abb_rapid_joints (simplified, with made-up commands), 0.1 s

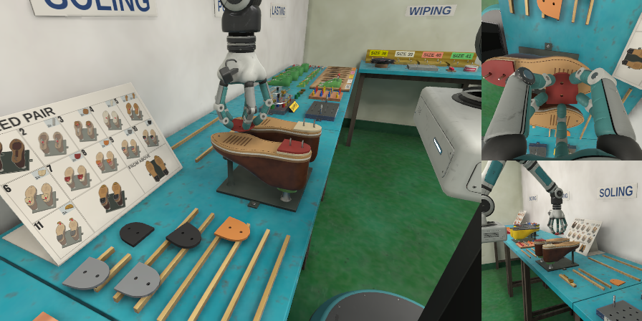R joints -5 19 115 0 46 51, 528 39 1002, 0 0 -100, 68 -73 0, 51, tips 0 -31 145, 32 -10 146, 21 28 145, -21 29 145, -32 -11 146. Torso joints 719. Base. Camera 293 574 1209, 36 -80 -48, -92 -40 -1
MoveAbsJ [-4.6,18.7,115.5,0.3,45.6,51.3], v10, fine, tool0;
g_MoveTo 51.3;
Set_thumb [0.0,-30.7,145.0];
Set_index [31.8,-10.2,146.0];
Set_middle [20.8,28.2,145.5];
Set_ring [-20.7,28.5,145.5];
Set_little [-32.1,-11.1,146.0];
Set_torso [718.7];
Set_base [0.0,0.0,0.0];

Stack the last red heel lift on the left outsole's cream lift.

MoveAbsJ [-0.8,14.7,120.9,0.1,44.2,29.7], v300, fine, tool0;
g_MoveTo 36.7;
Set_thumb [0.0,-30.5,144.8];
Set_index [27.8,-8.8,144.9];
Set_middle [18.2,25.6,144.3];
Set_ring [-18.2,25.5,144.5];
Set_little [-27.9,-9.2,144.7];
Set_base [0.1,-0.2,0.0];
